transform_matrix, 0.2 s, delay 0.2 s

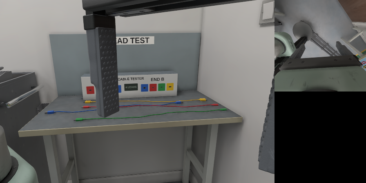R 118 -381 284, 0 0 -100, 0 -100 0, 110. Camera 13 -432 334, 78 57 -27, 59 -81 -2
matrix: 1.000 0.000 -0.001 0.118 0.000 -1.000 0.001 -0.381 -0.001 -0.001 -1.000 0.284; gripper: 0.110

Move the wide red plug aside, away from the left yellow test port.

matrix: 1.000 0.001 0.000 0.119 0.001 -1.000 0.000 -0.381 0.000 0.000 -1.000 0.246
